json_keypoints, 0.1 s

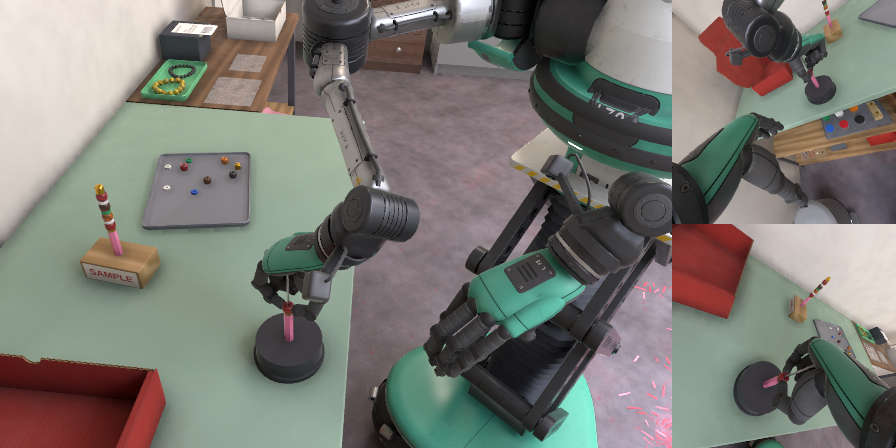R 540 -165 86, 0 0 -100, 32 -95 0, 4, tips 18 33 107, 18 59 108, 6 45 64, -10 42 57, -22 41 52. L 437 52 147, 1 -1 -100, -86 51 -1, 96, tips 15 12 123, 21 -106 124, 4 -106 125, -13 -107 122, -28 -104 102. Camera 829 191 617, -55 -54 -64, -72 69 5
{"right": {"points": [540.1, -165.3, 206.3, 536.0, -153.7, 86.3, 543.5, -176.0, 86.2], "thumb": [18.0, 33.1, 106.6], "index": [18.2, 58.7, 107.7], "middle": [6.5, 44.5, 64.4], "ring": [-10.4, 42.3, 57.1], "little": [-21.8, 41.4, 52.4]}, "left": {"points": [436.6, 53.0, 266.6, 387.3, 81.4, 146.1, 487.3, 22.7, 147.1], "thumb": [15.1, 12.0, 123.1], "index": [21.1, -105.7, 124.2], "middle": [4.0, -106.2, 125.3], "ring": [-12.5, -106.9, 121.5], "little": [-28.1, -104.4, 102.2]}}

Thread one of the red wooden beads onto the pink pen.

{"right": {"points": [540.2, -165.2, 206.0, 535.6, -152.5, 86.0, 544.0, -177.2, 85.9], "thumb": [17.9, 30.9, 106.8], "index": [18.2, 60.8, 107.8], "ring": [-10.6, 41.8, 57.5], "little": [-21.5, 41.3, 52.5]}, "left": {"points": [436.6, 52.9, 266.6, 387.3, 81.3, 146.1, 487.3, 22.6, 147.1]}}
